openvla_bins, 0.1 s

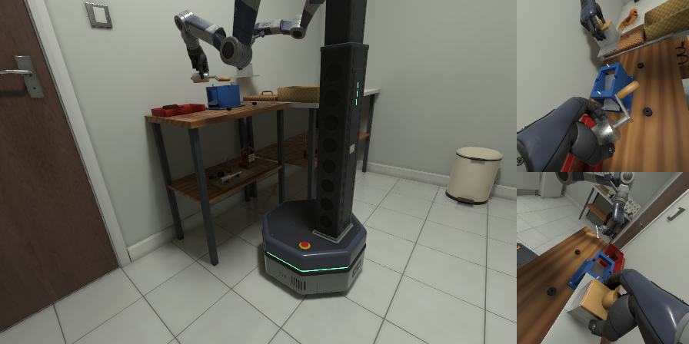R -87 -637 1424, 6 93 37, -67 31 -68, 50, tips 15 12 124, 23 78 125, 6 78 126, -10 43 56, -22 42 50. L -264 -462 1130, 6 93 36, -4 36 -93, 38, tips 15 -21 124, 24 -73 125, 6 -73 125, -10 -42 56, -22 -42 51. Base. Camera 950, -6 -93 -37

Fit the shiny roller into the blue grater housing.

128 128 128 128 128 128 95 128 128 128 128 128 128 128 128 128 128 128 128 128 128 128 130 120 142 128 141 134 61 128 128 128 128 128 128 128 128 128 128 128 128 128 128 128 128 128 128
